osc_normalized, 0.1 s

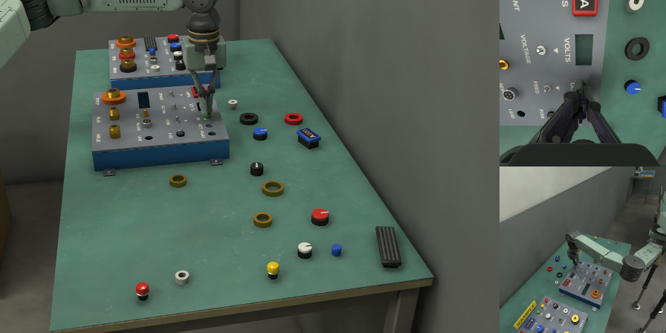R 744 87 83, 0 0 -100, 95 -31 0, 0. Base. Camera 220 -1000 664, 43 74 -52, 87 -50 1

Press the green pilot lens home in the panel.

[0.007, -0.003, 0.004, 0.000, 0.000, 0.000, 0.50, 0.000, 0.000, 0.000]
